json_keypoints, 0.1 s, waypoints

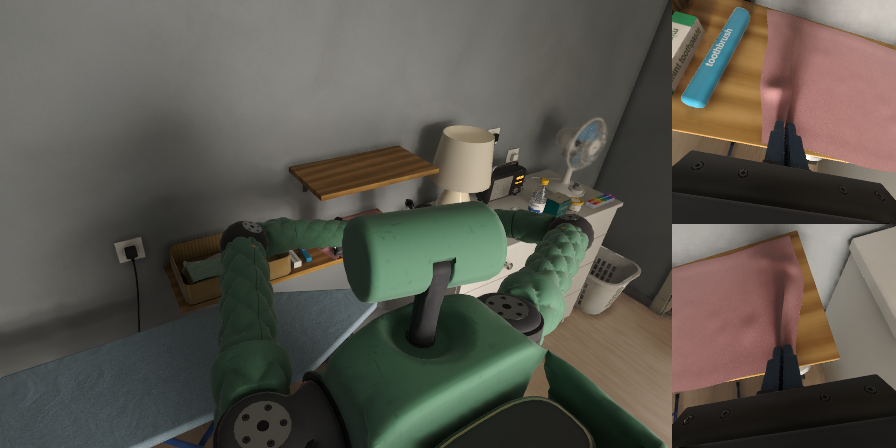R 864 -645 17, 62 0 -79, 0 -100 0, 2. L 870 -369 17, 62 -1 -79, 0 -100 1, 4. Base. Camera -256 344 975, 72 -45 -53, -50 -86 4
{"right": {"points": [790.3, -645.3, 111.2, 864.4, -634.4, 16.8, 864.3, -656.4, 16.8]}, "left": {"points": [795.9, -368.6, 111.0, 870.1, -381.3, 16.8, 870.1, -357.6, 16.6]}, "base": [0.0, 0.0, 0.000]}

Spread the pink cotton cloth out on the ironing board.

{"right": {"points": [789.8, -646.3, 109.9, 863.8, -635.5, 15.4, 863.8, -656.6, 15.4]}, "left": {"points": [796.3, -369.4, 109.2, 869.5, -383.0, 14.1, 869.6, -356.8, 14.1]}, "base": [0.0, 0.7, 0.000]}
